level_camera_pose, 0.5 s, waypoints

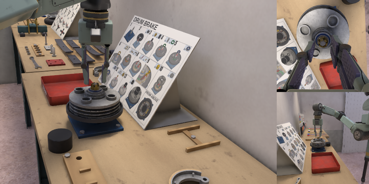R -100 259 711, 0 100 0, -99 0 -14, 33. Base. Camera 410, 3 39 92, 100 -7 0
R475565428500600500401500486033 B500500500

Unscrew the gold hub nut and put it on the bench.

R475569428500600500400500507033
